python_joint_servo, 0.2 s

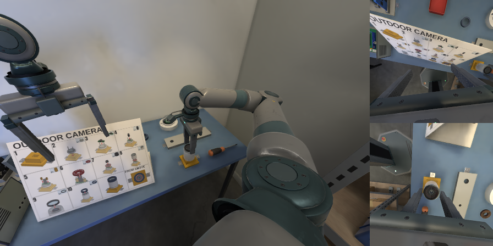R joints 73 74 -63 138 95 -101 -5, 396 -365 110, 0 0 -100, 93 -37 0, 58. L joints 113 14 -86 97 -67 96 -95, 522 -20 289, 0 0 -100, 0 -100 0, 128. Torso joints 680. Base. Camera 117 -63 559, 57 -56 -60, -70 -72 0
right.servo_j([1.268, 1.289, -1.091, 2.407, 1.650, -1.761, -0.087])
right.gripper.move(0.058)
left.servo_j([1.964, 0.245, -1.498, 1.697, -1.170, 1.683, -1.652])
left.gripper.move(0.128)
torso.move(0.680)
base.move(0.000, 0.000, 0.000)

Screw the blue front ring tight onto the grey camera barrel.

right.servo_j([1.294, 1.268, -1.078, 2.385, 1.677, -1.789, -0.110])
